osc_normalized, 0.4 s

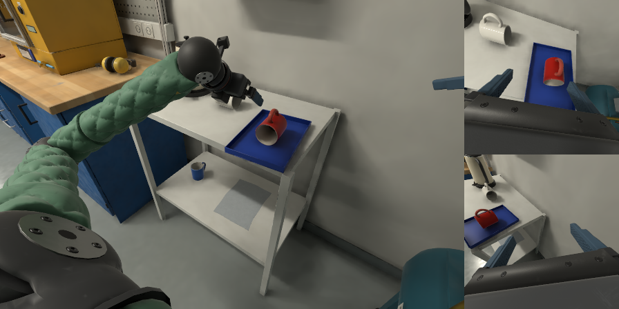R 795 -61 294, 62 64 -46, 78 -54 32, 110. L 631 387 180, 76 1 -66, 4 -100 3, 110. Camera 129 53 454, 63 46 -63, 59 -81 0

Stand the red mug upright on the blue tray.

[0.004, 0.000, -0.003, 0.000, 0.000, 0.000, -1.00, 0.066, -0.359, -0.254, 0.035, 0.019, 0.067, -1.00]
